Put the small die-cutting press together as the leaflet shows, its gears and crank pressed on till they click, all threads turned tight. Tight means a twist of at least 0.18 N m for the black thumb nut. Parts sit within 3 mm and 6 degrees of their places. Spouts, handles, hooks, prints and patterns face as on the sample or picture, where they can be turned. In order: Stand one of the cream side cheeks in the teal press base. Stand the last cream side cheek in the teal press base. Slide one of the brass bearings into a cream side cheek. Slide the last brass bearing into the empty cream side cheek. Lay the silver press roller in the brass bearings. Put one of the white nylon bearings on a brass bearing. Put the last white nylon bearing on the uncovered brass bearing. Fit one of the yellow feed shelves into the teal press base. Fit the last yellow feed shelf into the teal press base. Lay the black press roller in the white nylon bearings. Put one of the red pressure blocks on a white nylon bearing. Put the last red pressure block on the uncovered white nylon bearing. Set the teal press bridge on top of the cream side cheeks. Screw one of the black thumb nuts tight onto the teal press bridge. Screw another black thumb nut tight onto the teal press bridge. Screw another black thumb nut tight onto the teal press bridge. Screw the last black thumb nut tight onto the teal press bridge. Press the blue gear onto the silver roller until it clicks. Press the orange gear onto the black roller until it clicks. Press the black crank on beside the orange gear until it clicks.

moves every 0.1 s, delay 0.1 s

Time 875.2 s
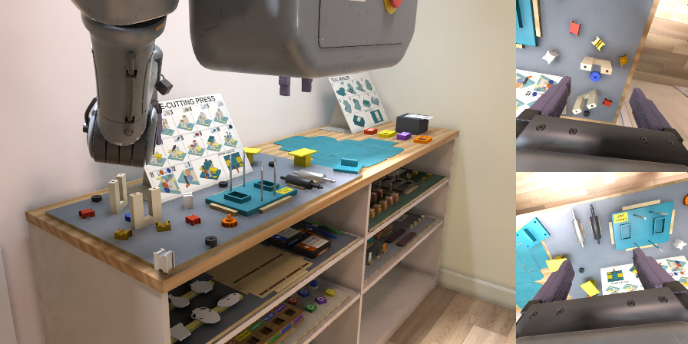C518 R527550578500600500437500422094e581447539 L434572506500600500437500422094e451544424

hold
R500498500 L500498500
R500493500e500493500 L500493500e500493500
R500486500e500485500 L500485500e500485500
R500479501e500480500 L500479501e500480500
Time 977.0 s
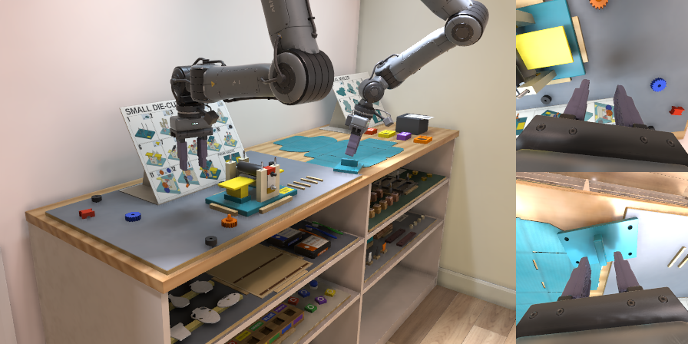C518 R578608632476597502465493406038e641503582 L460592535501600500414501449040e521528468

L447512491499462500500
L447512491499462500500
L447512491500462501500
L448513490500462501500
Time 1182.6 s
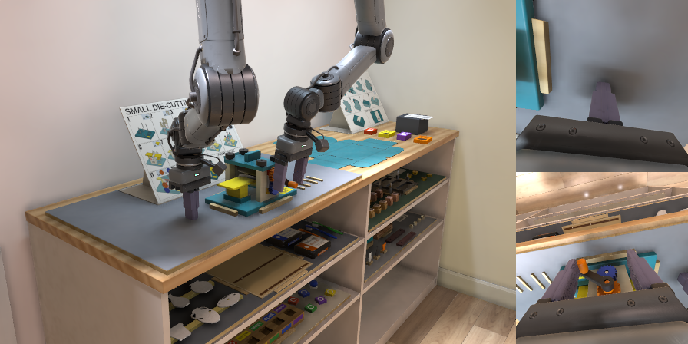C518 R520605536487599510437500422076e583518593 L460620520500600500437500422000e489532440

R493512489
R493509491 L504508497
R495505492 L504501497
R498502495 L502490495
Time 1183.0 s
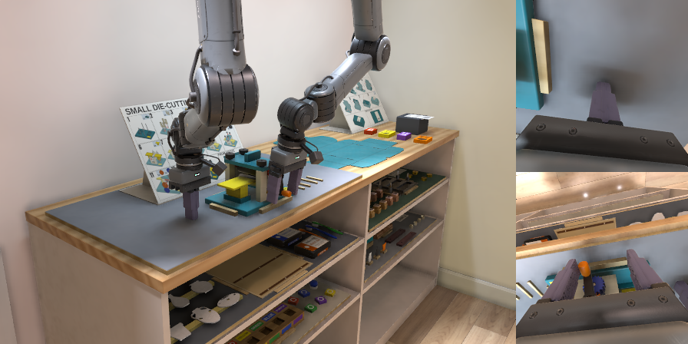C518 R516610531487599510437500422076e579523588 L460620520500600500437500422000e489532440

L496474494
R501499502 L488466490500500500540
R504499506 L482469482
R510499506 L481477481
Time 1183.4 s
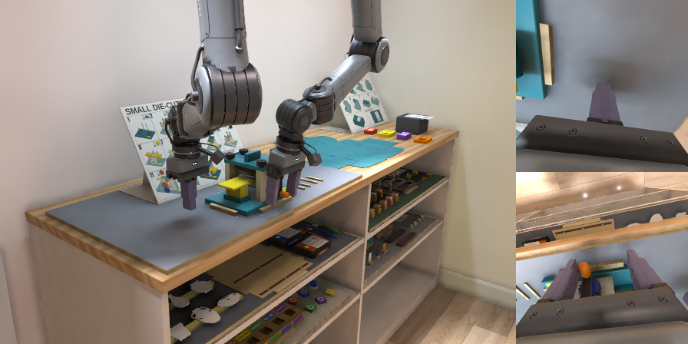C518 R516610530487599510437500422076e578523587 L459611517500600500437500422000e490531435

R516498501 L485485486
R520494495 L491491492
R522488489
R524482485
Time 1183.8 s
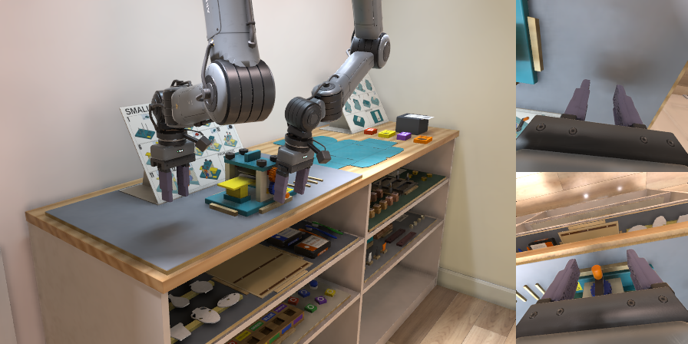C518 R522609530487599510437499422076e579521591 L452603510500600500437501422040e495530432

R523478485e463497517
R519480488
R513486492
R508493495
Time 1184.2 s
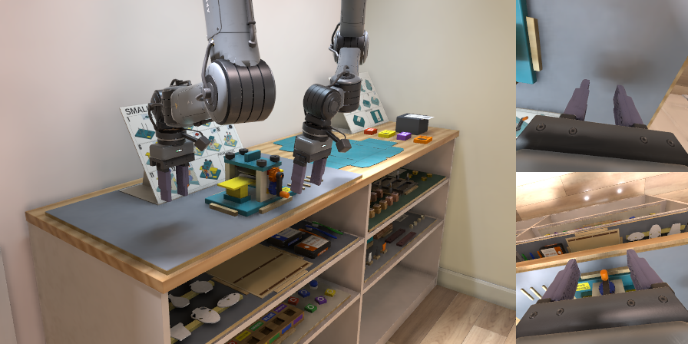C518 R532600525487599510437499422076e565519598 L452603510500600500437500422040e494530432

R503498498
hold
hold
R500500500
hold
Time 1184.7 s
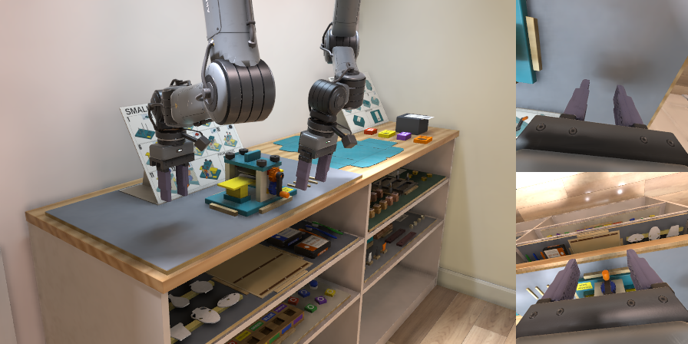C518 R534598523487599510437500422076e561519598 L452603510500600500437500422040e494530432

R501499499
R503498497
R503498496
R504498497
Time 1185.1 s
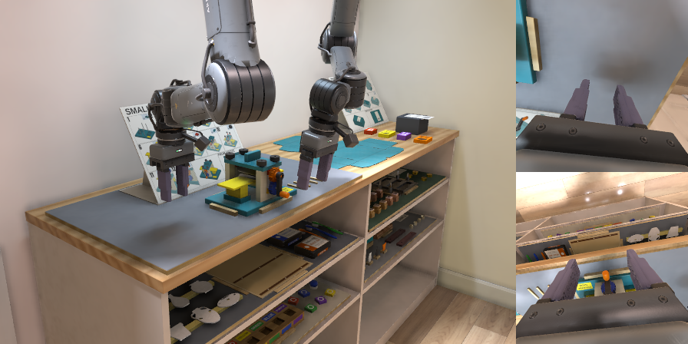C518 R535598523487599510437499422076e559519598 L452603510500600500437500422040e494530432

R504498498
hold
hold
hold
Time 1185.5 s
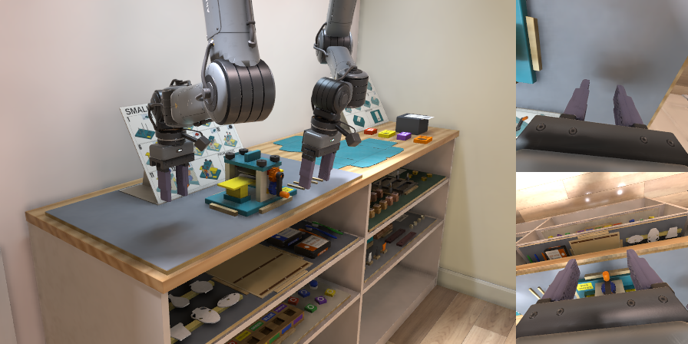C518 R536597522487599510437499422076e555519598 L452603510500600500437500422040e494530432

hold
hold
R499501500
hold
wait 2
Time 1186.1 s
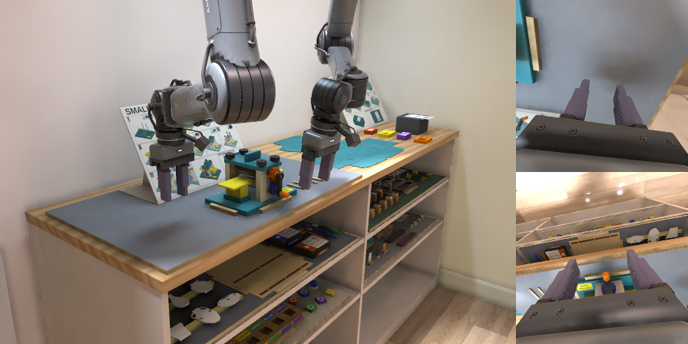C518 R536597522487599510437500422076e556519598 L452603510500600500437500422040e494530432

hold
hold
hold
hold
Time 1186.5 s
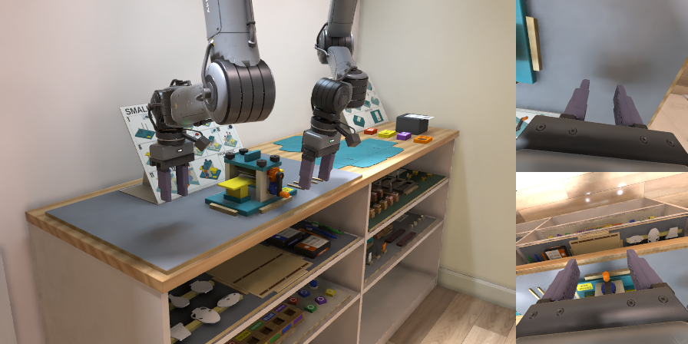C518 R536597522487599510437500422076e556519598 L452603510500600500437500422040e494530432

hold
hold
hold
hold
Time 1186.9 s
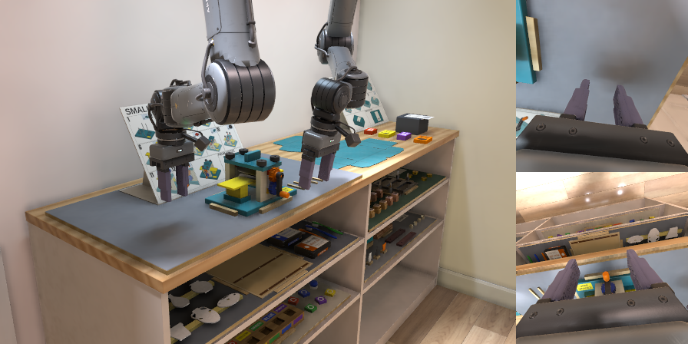C518 R536597522487599510437500422076e556519598 L452603510500600500437500422040e494530432

done
